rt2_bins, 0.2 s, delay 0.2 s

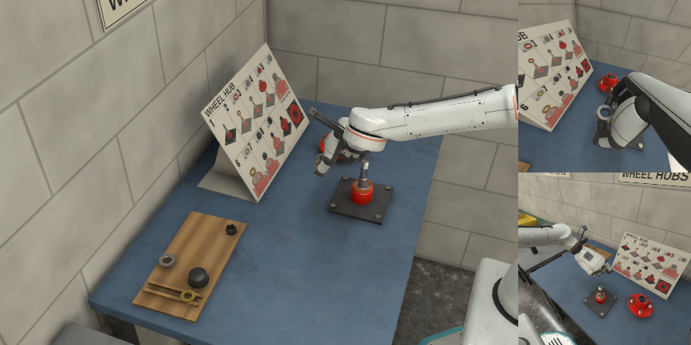R 610 -58 156, 43 2 -90, 3 -100 -1, 24, tips 24 35 155, 24 97 157, 9 64 89, -14 61 79, -31 60 72. Base. Camera 263 965 1015, 36 -68 -64, -90 -44 -3

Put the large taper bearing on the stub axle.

0 102 109 131 128 128 117 239 128 128 128 128 128 128 128 128 128 128 128 128 128 128 128 128 128 128
